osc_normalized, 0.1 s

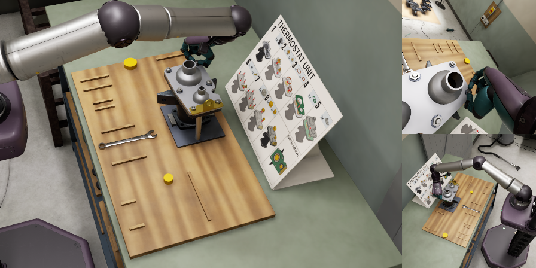R 650 118 981, 3 2 -100, -53 85 0, 2, tips 14 35 106, 19 59 108, 6 44 63, -10 41 57, -22 41 51. Base. Camera 175 -1045 2104, 26 61 -75, 94 -35 5

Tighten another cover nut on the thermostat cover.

[0.000, 0.000, 0.000, 0.000, 0.000, 0.000, 1.00, 0.000, 0.000, 0.000, 0.000, 0.000, 0.000, 0.000, 0.000, 0.000, 0.000, 0.000, 0.000, 0.000, 0.000, 0.000, 0.000, 0.000, 0.000]
